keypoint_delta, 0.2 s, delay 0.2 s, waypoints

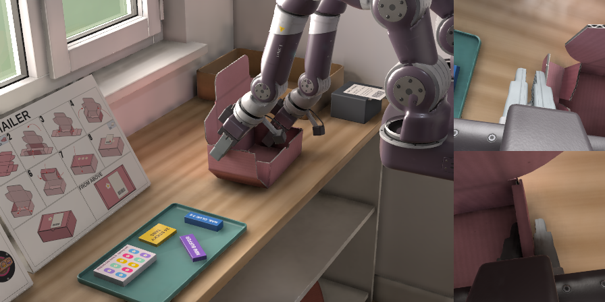R 98 852 1831, -47 83 31, 45 -7 89, 16. L -34 759 1567, -50 82 27, 45 -2 89, 10. Base. Camera 877, -1 44 90, 100 2 0

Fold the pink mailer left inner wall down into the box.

R501503500500497505495498497 L514504529533483566500510499 B500500500
